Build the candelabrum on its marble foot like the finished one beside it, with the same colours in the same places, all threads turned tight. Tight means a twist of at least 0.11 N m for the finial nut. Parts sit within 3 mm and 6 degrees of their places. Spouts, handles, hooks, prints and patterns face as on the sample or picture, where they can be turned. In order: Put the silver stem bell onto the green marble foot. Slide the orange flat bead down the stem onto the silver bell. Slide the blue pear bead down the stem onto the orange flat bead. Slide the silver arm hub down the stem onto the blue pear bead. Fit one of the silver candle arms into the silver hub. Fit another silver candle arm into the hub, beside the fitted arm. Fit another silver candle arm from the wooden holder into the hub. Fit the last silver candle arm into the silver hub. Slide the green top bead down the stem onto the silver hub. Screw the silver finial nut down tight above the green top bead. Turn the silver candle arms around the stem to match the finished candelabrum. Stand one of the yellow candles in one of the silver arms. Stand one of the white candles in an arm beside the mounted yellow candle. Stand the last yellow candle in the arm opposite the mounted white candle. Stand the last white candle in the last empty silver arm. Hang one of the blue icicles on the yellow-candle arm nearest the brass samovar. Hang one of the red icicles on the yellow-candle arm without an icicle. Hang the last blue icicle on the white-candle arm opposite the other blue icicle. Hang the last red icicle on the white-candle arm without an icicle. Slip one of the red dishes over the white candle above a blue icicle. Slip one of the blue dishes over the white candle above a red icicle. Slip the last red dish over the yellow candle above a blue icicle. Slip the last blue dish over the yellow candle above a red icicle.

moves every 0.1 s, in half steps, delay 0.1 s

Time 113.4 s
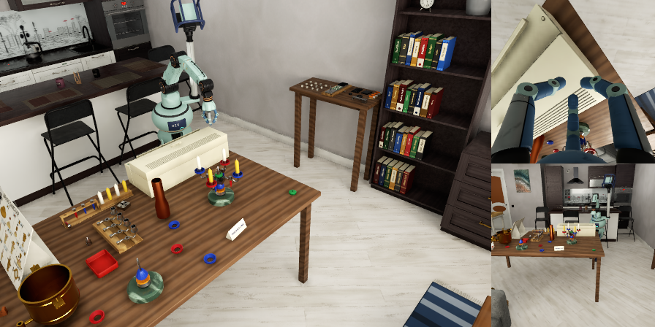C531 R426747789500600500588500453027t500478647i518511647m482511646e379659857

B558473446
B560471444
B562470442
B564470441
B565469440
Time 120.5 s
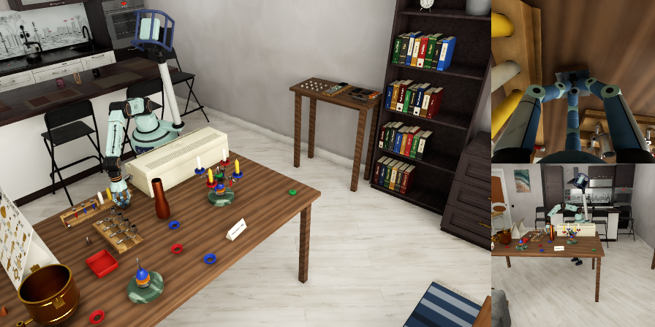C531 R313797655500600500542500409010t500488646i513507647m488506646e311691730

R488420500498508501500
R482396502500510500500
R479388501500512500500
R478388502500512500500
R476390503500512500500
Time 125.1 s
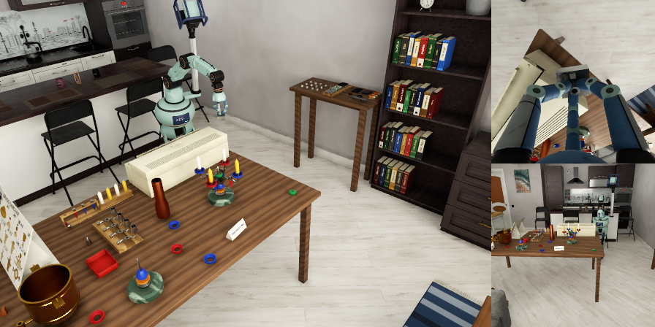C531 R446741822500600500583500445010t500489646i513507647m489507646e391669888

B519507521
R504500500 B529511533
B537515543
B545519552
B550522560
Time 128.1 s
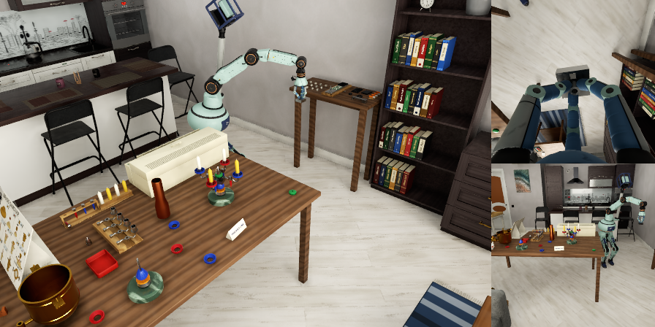C531 R590741876500600501599500510010t500489646i513507647m489507646e506669892

B528501489
B532500487
B535500486
B539501485
Rt501510495i481491488m516494491 B543502483
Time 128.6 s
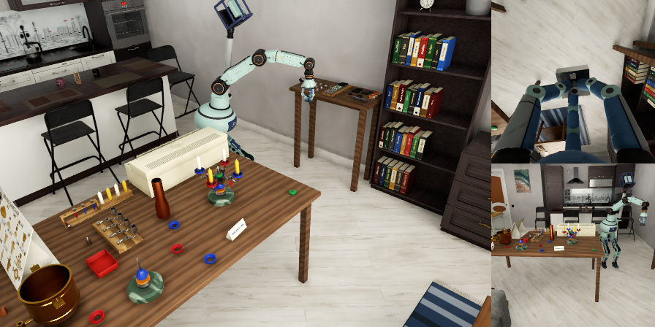C531 R603741864500600501600500506010t500489646i513507647m489507646e520669883

B545501482
B549501480
B552501479
B555501478
B557501478
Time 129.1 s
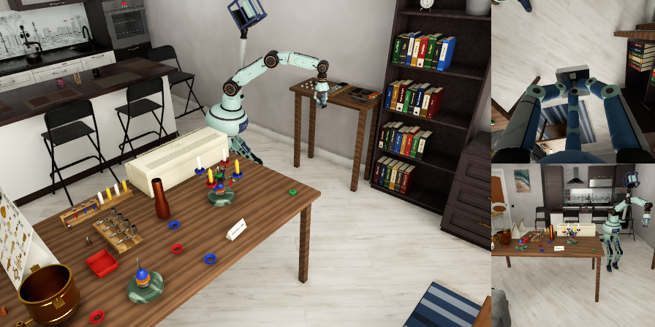C531 R623741842500600501600500499010t500489646i513507647m488507646e542669868

B559501477
Rt501510495 B562501475
Rt501510495 B564501474
Rt501510495 B567501473
Rt501510495 B568501474
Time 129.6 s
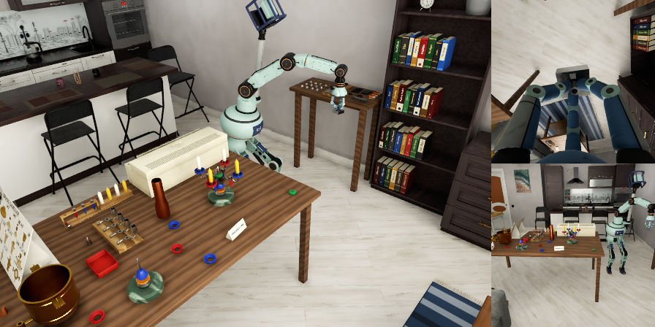C531 R647741813500600500599500490010t500489646i513507647m488507646e568669846

Rt501510495 B571501472
Rt501510495 B572501471
Rt501510495 B573501471
Rt501510495 B574501471
Rt501510495i480491488 B575501471
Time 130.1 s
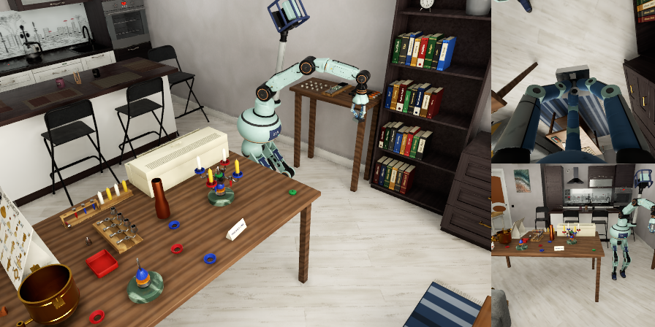C531 R672741777500600500598500479010t500489646i513507647m488507646e596669818

Rt501510495 B576501470
Rt501510495 B575501470
Rt501510495 B576501470
Rt501510495 B576501470
Rt501510495 B577501469
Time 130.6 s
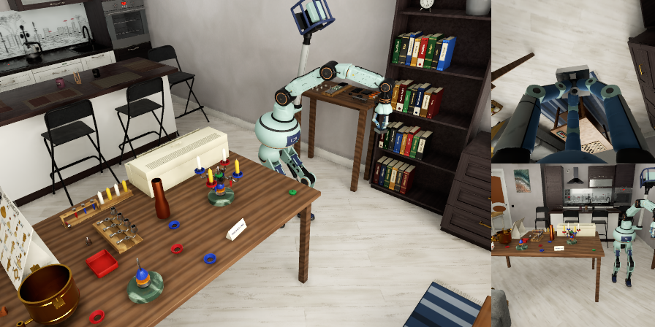C531 R693741735500600500595500468010t500489646i513507647m488507646e623669785

Rt501510495 B576501469
Rt501509495 B575501470
Rt501509495 B574501471
Rt501510495 B574501471
Rt501510495 B572501472
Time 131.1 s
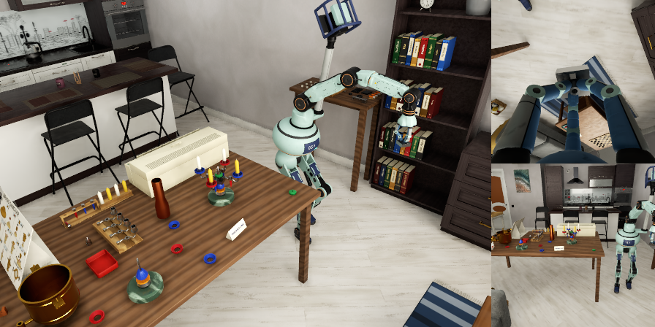C531 R710741691500600500591500458010t500489646i513507647m488507646e646669748

Rt501509495 B571501472
Rt501509495 B569501473
Rt501509495 B567501473
Rt501509496 B565501474
Rt501509496m516494492 B563501475
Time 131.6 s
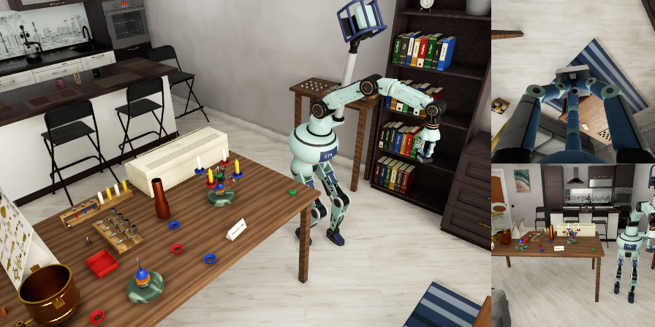C531 R722741644500600501585500447010t500489646i513507647m488507646e666669706

Rt501509496 B561501476
Rt501510495 B558501477
Rt501510495 B556501478
Rt501509495i481490488 B553501479
Rt501509495m517494491 B549501480
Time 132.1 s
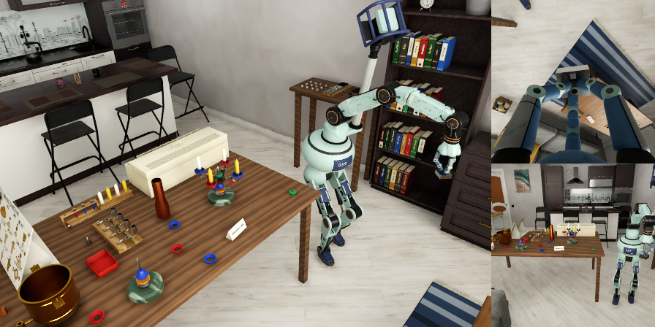C531 R727741611500600500581500441010t500489646i512508647m488507647e675669680

Rt501509495 B547501481
Rt501509495 B544501483
Rt501509495 B540501484
Rt501509495 B537501485
Rt501509495 B534501487
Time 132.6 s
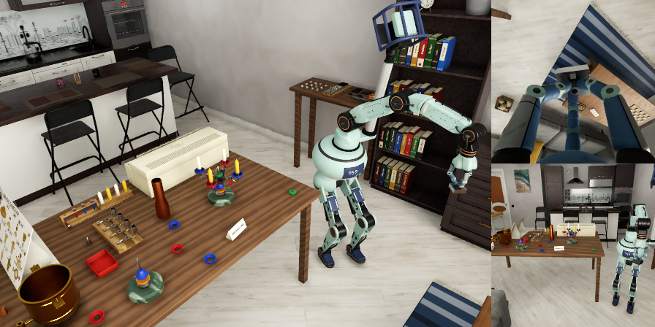C531 R729741583500600500576500435010t500489646i513507647m488507647e682669655

Rt501509495 B530501489
Rt501509496 B526501490
Rt501509496 B522501491
Rt501509496 B518501492
Rt502509495 B514500494
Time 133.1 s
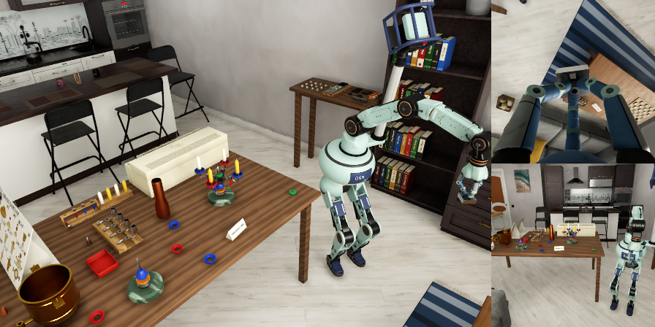C531 R729741565500600500574500432010t500488646i513507647m488507647e686669639

Rt502509495 B510500496
Rt502509495 B506500498
Rt502509495
Rt502509495
Rt502509495
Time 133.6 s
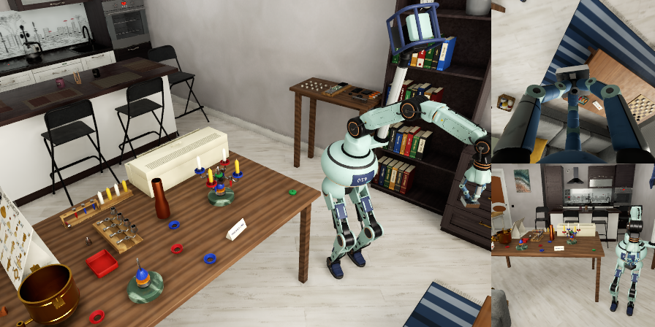C531 R729741559500600500573500431010t500489646i513507647m488507647e686669634

Rt502509496
Rt502509496
Rt502509496
Rt502509495m516494491
Rt502509495
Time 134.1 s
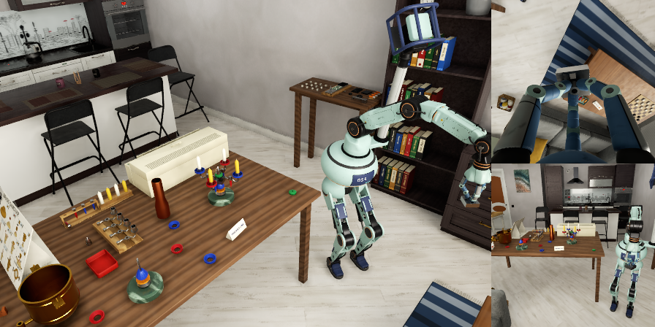C531 R729741560500600500573500431010t500488646i513507647m488507647e686669634

Rt502509495
Rt502509495
Rt502509495
Rt502509495 B503500497
Rt502509496 B507499492
Rt502509496i480491488 B512498485
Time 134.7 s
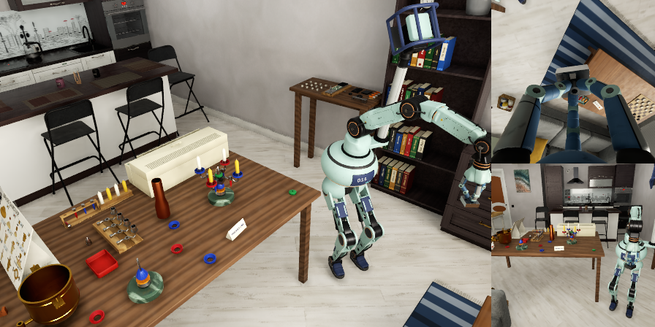C531 R728741559500600500572500431010t500489646i513507647m488507647e686669634

Rt502509496 B518497479
Rt502509495 B523497474
Rt502509495 B527496468
Rt502509495 B532495462
Rt502509495 B537494457
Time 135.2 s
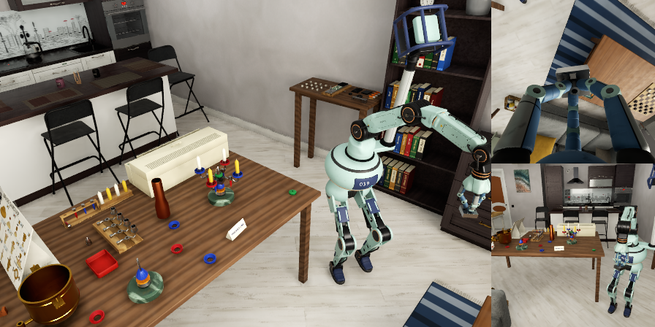C531 R715741538500600500564500423010t500489646i513507647m488507647e681669617

Rt502509496 B541494452
Rt502509496 B545493447
Rt502509496 B549492442
Rt502509495 B552490438
Rt502509495 B555490434
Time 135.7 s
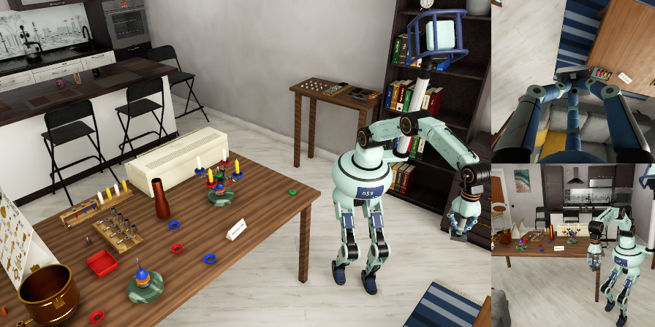C531 R688741506500600500549500413010t500489646i513507647m488507647e671669594

Rt502509495 B559489431
Rt502509495 B562489427
Rt502509495 B565488424
Rt502509496 B567487421
Rt502509496 B569486418
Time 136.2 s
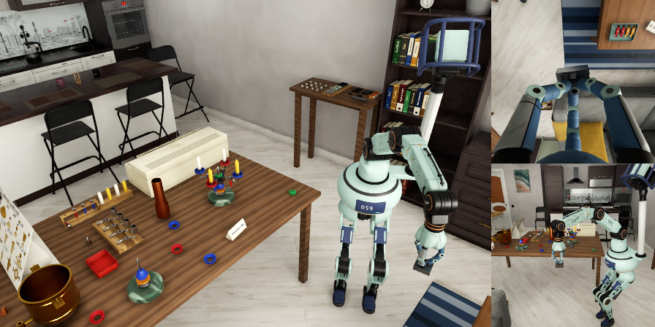C531 R638741470500600500524500403010t500489646i513507647m488507647e646669560

Rt502509496 B570486416
Rt502509495 B571486415
Rt502509495 B571486416
Rt502509495 B571486415
Rt502509495 B573485414
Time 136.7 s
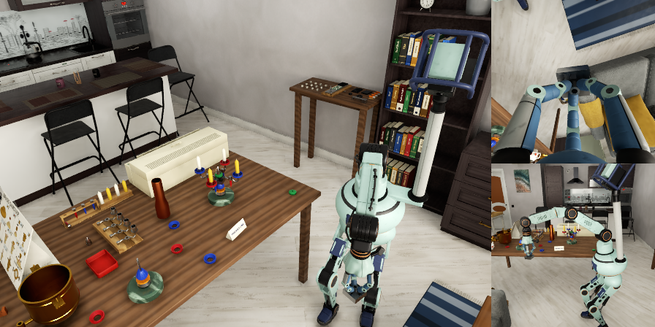C531 R563741446500600500489500401010t500489646i512508647m488507647e597669526

Rt502509495i481490488 B572485414
Rt502509496 B571486415
Rt502509496 B569487417
Rt502509496 B568487419
Rt502509495 B568487420
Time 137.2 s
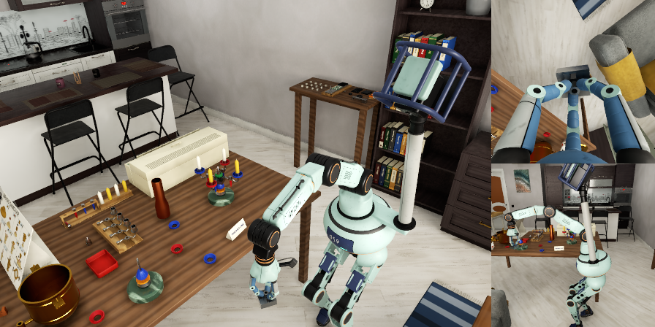C531 R499741447500600500461500408010t500488646i513507647m488507647e558669514

Rt502509495 B566487423
Rt502509495 B563488426
Rt502509495 B560489429
Rt502509495 B556490433
Rt502509495 B554490436
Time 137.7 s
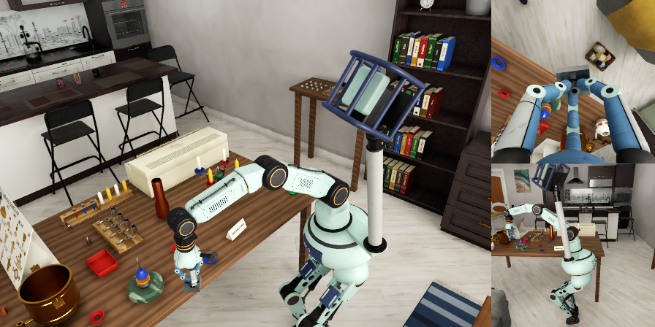C531 R437741465501600500437500423010t500489646i513507647m488507647e513669513

Rt502509496 B550491441
Rt502509496 B546492445
Rt502509496 B542493450
Rt502509495 B538494455
Rt502509495 B533495461
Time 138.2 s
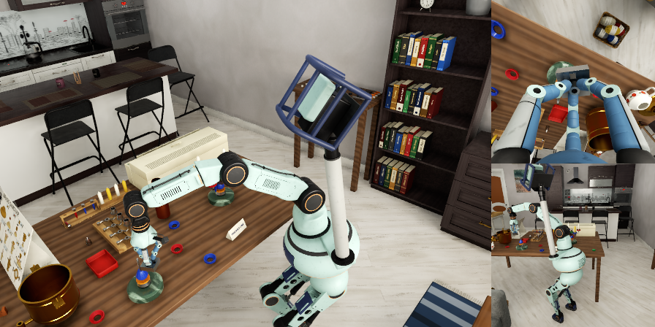C531 R396741490500600499422500438010t500488646i513507647m488507647e479669521

Rt502509495 B528496467
Rt502509495 B524497472
Rt502509495 B519498478
Rt502509495 B514498483
Rt502509496 B509499490
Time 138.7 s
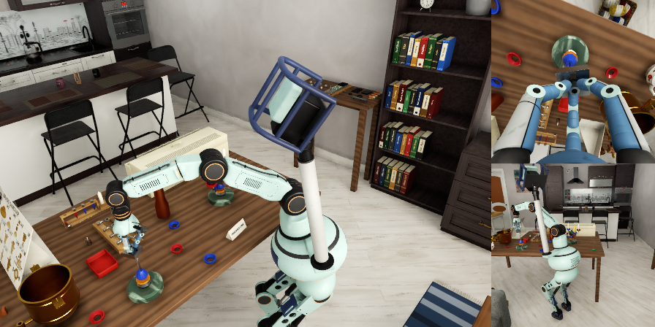C531 R377741506500600499416500447010t500489646i513507647m488507647e461669529

Rt502509496 B504500496
Rt502509496
Rt502509495
Rt502509495
Rt502509495
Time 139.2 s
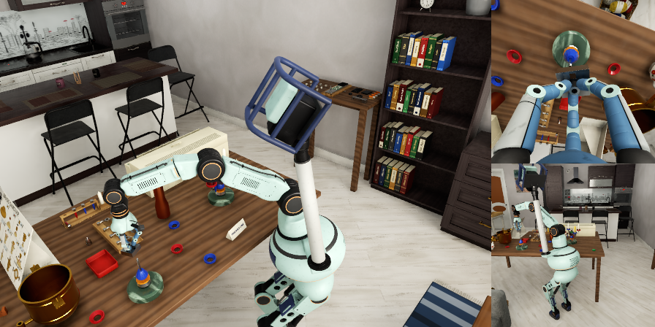C531 R376741508500600500415500448010t500488646i513507647m488507647e459669530

Rt502509495
Rt502509495
Rt502509496
Rt502509496
Rt502509496
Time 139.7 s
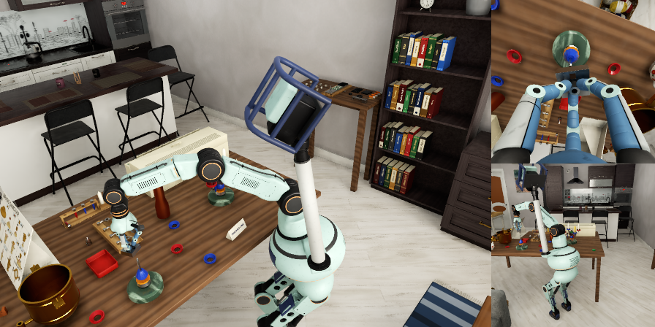C531 R376741508500600500415500448010t500488646i513507647m488507647e459669530

Rt502509495
R501498509t502509495
R503496515501502502500t502509495
R503496512t502509495
Rt502509495
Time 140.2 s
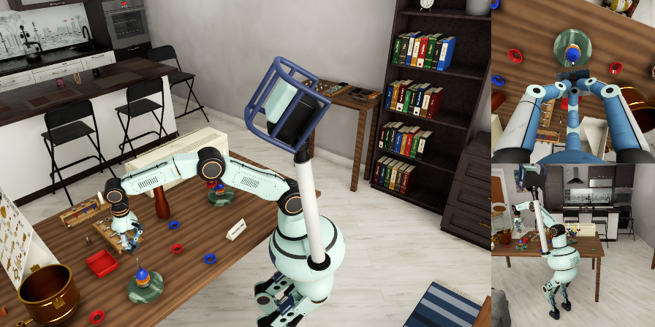C531 R376741510500600500414500448010t500488646i513507647m488507647e459668531

Rt502509495
Rt502509496m517494491
Rt502509496
Rt502509496
R502506499t502509495i480491488
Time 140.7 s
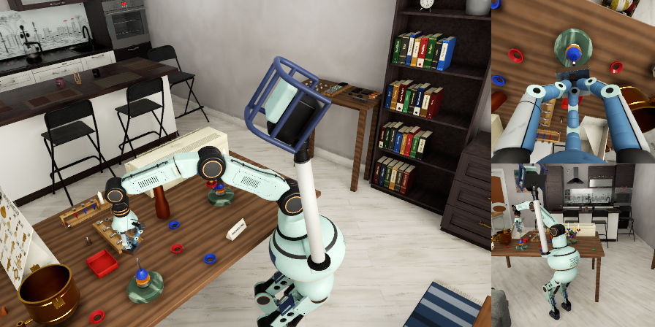C531 R376741510500600500414500448010t500488646i513507647m488507647e460667531

R508522495501502502500t502509495
R515534493t502509495
R515538493500502500500t502509495
R509534496t502509495
R503524498t502509495
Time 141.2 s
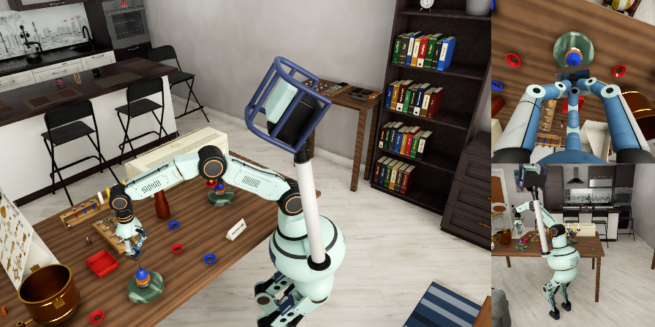C531 R379750509499600500414500450010t500489646i513507647m488507647e460667530

R502518499t502509496
R502514499t502509496
R502520499t502509496
R500536500t502509495
R501550502t502509495
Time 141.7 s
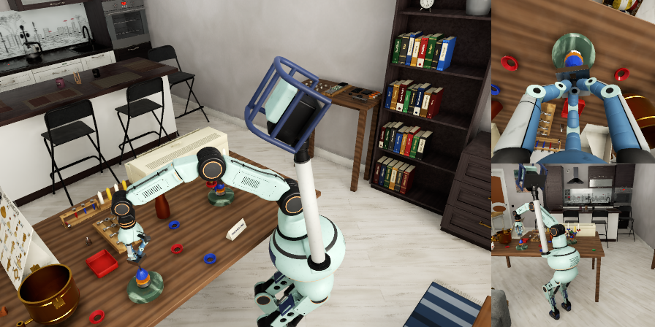C531 R379755509499600500414499450010t500488646i513507647m488507647e460668530

R501554502t502509495
R502548499t502509495
R502534499t502509495
R500520500t502509495
Rt502509496
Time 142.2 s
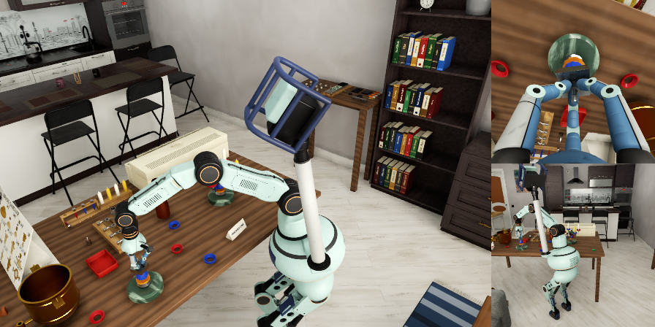C531 R379768509499600500414500450010t500489646i513507647m488507647e457672529

Rt502509496
Rt502509496
Rt502509495
R500500500t501505497i489495494m510497495
Rt500501500i499499500m501500500
Rt500498500i502501500m498501500
Rt500496500i503502500m497502500
Rt500496499i503502499m497502499
Rt500497500m497502500
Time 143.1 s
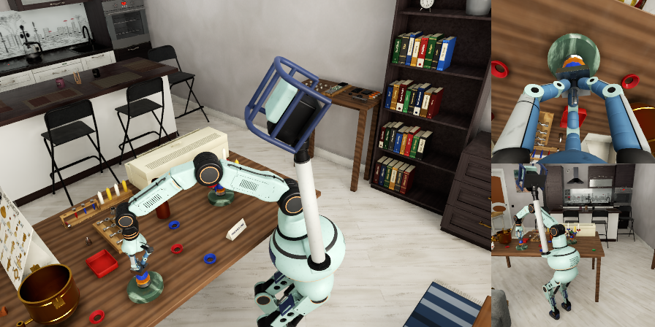C531 R379768509499600500414499450016t500485646i515509647m486508647e456672529

Rt500497500i501501500
hold
hold
Rt500499501
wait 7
R500484500500496500500t500493500i506503500m494503500
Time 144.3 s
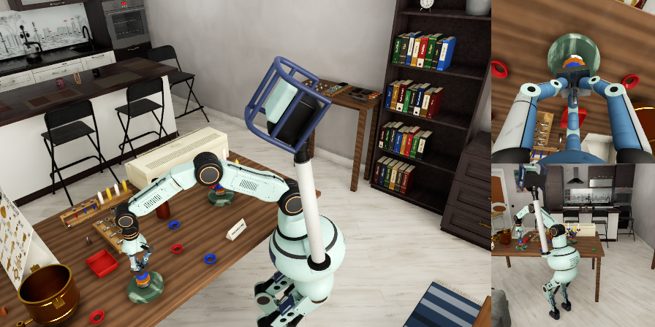C531 R379768509499600500414499450022t500481647i517510647m484510647e456672529

R501468502500488500500
R505452508500478500500m495503500
R509444513502468499500i502501500
R513440520502464499500
R516442525499464498500
